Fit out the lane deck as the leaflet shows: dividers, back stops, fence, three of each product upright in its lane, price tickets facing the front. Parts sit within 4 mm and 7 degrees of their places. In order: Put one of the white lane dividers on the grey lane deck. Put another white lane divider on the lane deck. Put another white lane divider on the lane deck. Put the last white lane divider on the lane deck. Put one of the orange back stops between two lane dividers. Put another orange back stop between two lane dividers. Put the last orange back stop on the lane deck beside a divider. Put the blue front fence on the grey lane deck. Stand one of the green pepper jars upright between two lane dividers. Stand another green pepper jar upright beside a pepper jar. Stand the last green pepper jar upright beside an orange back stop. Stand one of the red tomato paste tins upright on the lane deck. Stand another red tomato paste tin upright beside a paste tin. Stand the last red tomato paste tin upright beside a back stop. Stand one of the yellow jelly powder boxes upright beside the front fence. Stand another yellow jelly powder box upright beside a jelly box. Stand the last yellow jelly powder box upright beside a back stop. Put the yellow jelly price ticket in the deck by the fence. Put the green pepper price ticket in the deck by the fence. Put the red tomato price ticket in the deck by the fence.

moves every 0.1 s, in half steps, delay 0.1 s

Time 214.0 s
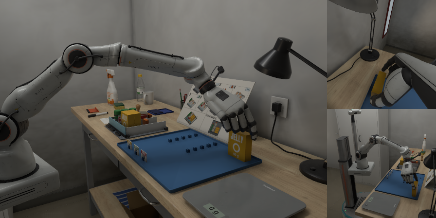C514 R573581483536591520550499413068t522505677i521627678m509561605r486557594l470555584e427511481

R496504499
hold
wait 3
R497496503
R495496503
hold
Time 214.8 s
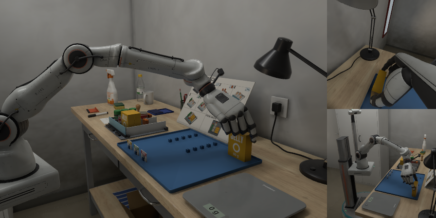C514 R572582483536591520550499413068t522505677i521627678m509561605r486557594l470555584e427511481

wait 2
Rt500505500i500495500
hold
Rt500505500i500495500
Rt499505500i500495500
Ri500495500
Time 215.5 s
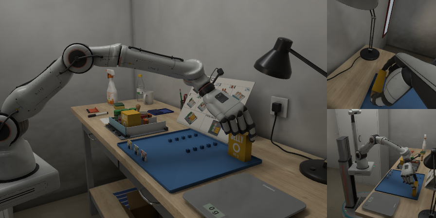C514 R572582483536591520550499413061t522510677i521623678m509561605r486557594l470555584e427511481

Rt500504500i500495500
Rt500499500i500501500
Rt500504500i500496500m500500499r500500499
Rt500509500i500491500m500500496r500500496l500501497
Rt501513500i501486500m500500495l501501496
R498486500m500500495r500500496
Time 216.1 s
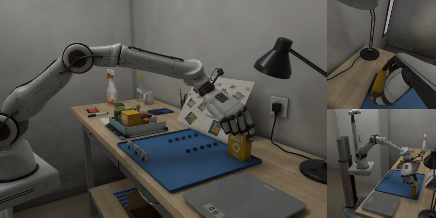C514 R572582483536591520550499413055t521513677i521618678m509562603r486557591l470556583e427511481

R498470500t500514499i501487499m500500495r500500496l501501496
R495446503m500500496r500500496
R487424507m500500496r500501496l500501497
R476414518t501513499m500500496r500501496l500501497
R460414530m500500496r500501496l500501497
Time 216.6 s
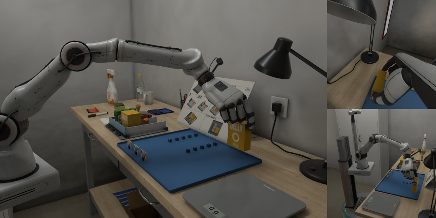C514 R571569484536591520550499413054t521514677i521617678m509562595r486558586l470557577e425509481

R445424544m500500496r500501496l500501497
R435438555
R428452558m500501497r499501497l500501498
R424464561
R419470566m500502498r499502498
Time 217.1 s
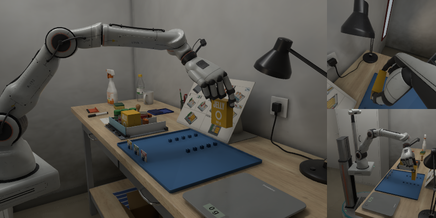C514 R555552498537591520550499413054t521514677i521617678m509562590r486559580l469559573e412498484

R417478567
R419484566
R417488567
R417492567
R417494567
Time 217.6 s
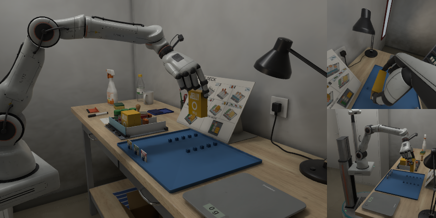C514 R533547516537591520550499413055t521514677i521617678m509564589r486560579l469559573e396489486

R417498567
R417500567
R419500566
R417500567
R419502565
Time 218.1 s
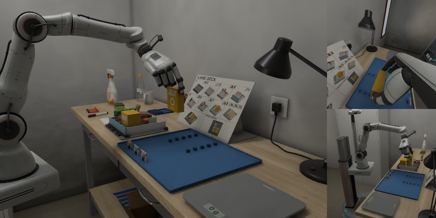C514 R511547534537591520550499413055t521514677i521617678m509564589r486560579l469559573e384485487

R417502567
R419504566
R419504565500498502500
R419506565
R419506566
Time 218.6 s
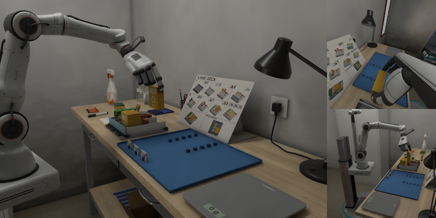C514 R489548553537591520550499413055t521514677i521617678m509564589r486560579l469559573e377483489

R425510563
R435512555
R450516541
R467520524
R480518513
